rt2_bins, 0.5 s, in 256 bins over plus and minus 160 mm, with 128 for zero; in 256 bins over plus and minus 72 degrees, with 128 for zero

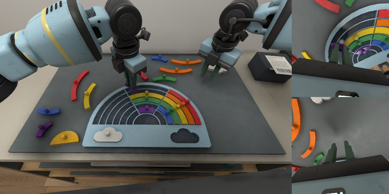R 540 -265 73, 0 0 -100, -78 -63 -1, 24. L 520 16 84, 0 0 -100, -81 -59 0, 11. Base. Head -5 53. Camera 196 -6 420, 60 -5 -79, -9 -100 0

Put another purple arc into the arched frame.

0 187 62 128 128 128 147 199 56 68 128 128 128 112 255 128 128 128 128 128
